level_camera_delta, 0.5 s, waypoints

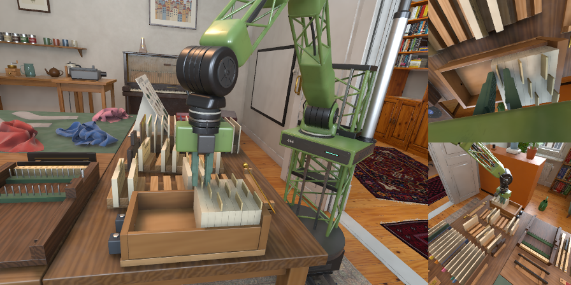R -11 252 458, 0 100 0, 98 0 17, 16. Base. Camera 346, 2 31 95, 100 -7 0

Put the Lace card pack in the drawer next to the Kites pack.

R478479562 B500500500
